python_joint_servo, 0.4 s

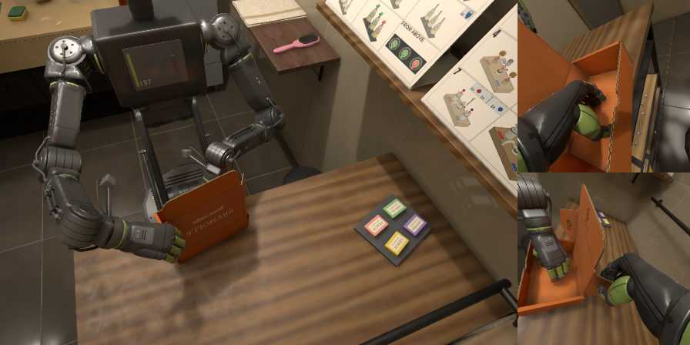R joints 67 17 -34 59 79 -90 -37, 587 -95 1000, -15 15 -98, 37 93 8, 3, tips 16 41 121, 21 57 123, 4 60 124, -13 61 122, -27 61 109. L joints 36 21 -50 105 37 -74 10, 455 6 837, -1 0 -100, -69 72 0, 53, tips 15 -15 124, 20 -84 125, 4 -81 125, -13 -83 122, -27 -85 110. Torso joints 418. Base. Camera 963 -26 1734, -55 23 -81, 35 93 3
right.servo_j([1.175, 0.302, -0.594, 1.028, 1.377, -1.576, -0.649])
right.gripper.move(0.003)
right.move_thumb(0.016, 0.041, 0.121)
right.move_index(0.021, 0.057, 0.123)
right.move_middle(0.004, 0.060, 0.124)
right.move_ring(-0.013, 0.061, 0.122)
right.move_little(-0.027, 0.061, 0.109)
left.servo_j([0.637, 0.366, -0.866, 1.834, 0.647, -1.299, 0.176])
left.gripper.move(0.053)
left.move_thumb(0.015, -0.015, 0.124)
left.move_index(0.020, -0.084, 0.125)
left.move_middle(0.004, -0.081, 0.125)
left.move_ring(-0.013, -0.083, 0.122)
left.move_little(-0.027, -0.085, 0.110)
torso.move(0.418)
base.move(0.000, 0.000, 0.000)

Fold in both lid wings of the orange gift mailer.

right.servo_j([1.135, 0.333, -0.576, 1.109, 1.355, -1.534, -0.540])
right.gripper.move(0.000)
right.move_thumb(0.016, 0.046, 0.120)
right.move_index(0.021, 0.056, 0.123)
right.move_middle(0.004, 0.058, 0.124)
right.move_ring(-0.012, 0.058, 0.121)
right.move_little(-0.028, 0.058, 0.109)
left.servo_j([0.629, 0.363, -0.883, 1.802, 0.646, -1.312, 0.170])
left.gripper.move(0.054)
left.move_thumb(0.015, -0.012, 0.125)
left.move_index(0.021, -0.083, 0.125)
left.move_middle(0.004, -0.082, 0.125)
left.move_little(-0.027, -0.084, 0.110)
